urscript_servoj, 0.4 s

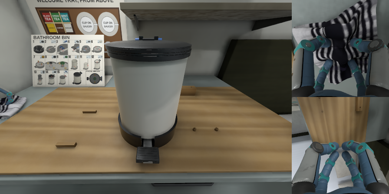R joints 89 70 -48 110 102 -107 113, 424 -267 387, 20 1 -98, 63 -77 12, 13, tips 0 -13 123, 13 0 123, 0 13 123, -13 0 123. L joints 68 67 -100 48 -62 62 129, 495 594 24, 0 0 -100, -78 62 0, 50, tips 0 32 123, 31 0 122, 0 -31 123, -31 0 123. Torso joints 516. Base. Head 0 32. Camera 166 0 273, 85 0 -52, 0 -100 0
servoj([1.5450, 1.2205, -0.8348, 1.9120, 1.7868, -1.8695, 1.9635]) # right
rq_move(229) # right
set_thumb([0.000, -0.013, 0.123]) # right
set_index([0.013, 0.000, 0.123]) # right
set_middle([0.000, 0.013, 0.123]) # right
set_ring([-0.013, 0.000, 0.123]) # right
servoj([1.1821, 1.1629, -1.7534, 0.8328, -1.0884, 1.0800, 2.2588]) # left
rq_move(154) # left
set_thumb([0.000, 0.032, 0.123]) # left
set_index([0.031, 0.000, 0.122]) # left
set_middle([0.000, -0.031, 0.123]) # left
set_ring([-0.031, 0.000, 0.123]) # left
set_torso([0.516])
set_base([0.000, 0.000, 0.0000])
set_head([0.0003, 0.5503])

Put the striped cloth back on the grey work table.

set_thumb([0.000, -0.014, 0.122]) # right
servoj([1.1732, 1.1520, -1.7511, 0.8178, -1.0851, 1.0764, 2.2522]) # left
rq_move(152) # left
set_index([0.034, 0.000, 0.123]) # left
set_middle([0.000, -0.033, 0.123]) # left
set_ring([-0.034, 0.000, 0.123]) # left
